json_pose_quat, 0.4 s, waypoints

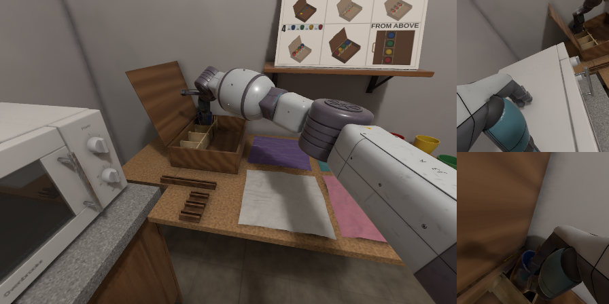R 1105 -80 1012, 24 -1 -97, 97 -8 24, 1, tips 22 50 152, 31 68 154, 7 75 154. L 495 428 1213, 0 0 -100, -100 0 0, 119, tips 21 14 152, 30 -130 154, 6 -130 154. Base. Head -12 31. Camera 247 -18 1328, 84 -17 -52, -20 -98 0
{"right": {"position": [1.105, -0.080, 1.012], "rotation": [0.085, 0.729, 0.674, 0.083], "gripper": 0.001, "thumb": [0.022, 0.050, 0.152], "index": [0.031, 0.068, 0.154], "middle": [0.007, 0.075, 0.154]}, "left": {"position": [0.495, 0.428, 1.213], "rotation": [0.000, 0.707, -0.707, 0.000], "gripper": 0.119, "thumb": [0.021, 0.014, 0.152], "index": [0.030, -0.130, 0.154], "middle": [0.006, -0.130, 0.154]}, "base": [0.000, 0.000, 0.000], "head": [-0.202, 0.549]}

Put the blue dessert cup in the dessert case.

{"right": {"position": [1.105, -0.080, 1.001], "rotation": [0.086, 0.729, 0.674, 0.084], "gripper": 0.000, "thumb": [0.024, 0.068, 0.146], "index": [0.030, 0.054, 0.147], "middle": [0.006, 0.067, 0.150]}, "head": [-0.201, 0.550]}
